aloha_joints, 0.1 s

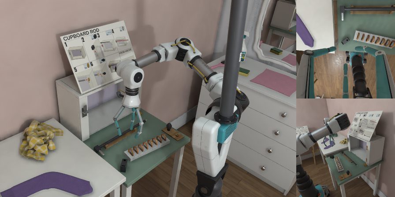R joints 116 20 -99 102 -67 78 22, 416 89 224, -8 13 -99, -55 -83 -6, 74, tips 0 -44 200, 38 22 200, -38 22 200. Torso joints 265. Base. Camera -282 939 1133, 49 -68 -54, -79 -61 7
[2.029, 0.343, -1.732, 1.781, -1.164, 1.358, 0.392, 0.42, 0.000, -0.044, 0.200, 0.038, 0.022, 0.200, -0.038, 0.022, 0.200, 0.265, 0.000, 0.000, 0.000]

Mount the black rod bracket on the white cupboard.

[1.974, 0.341, -1.720, 1.790, -1.209, 1.346, 0.180, 0.42, 0.000, -0.044, 0.200, 0.037, 0.021, 0.200, -0.037, 0.021, 0.200, 0.265, 0.000, 0.000, 0.000]
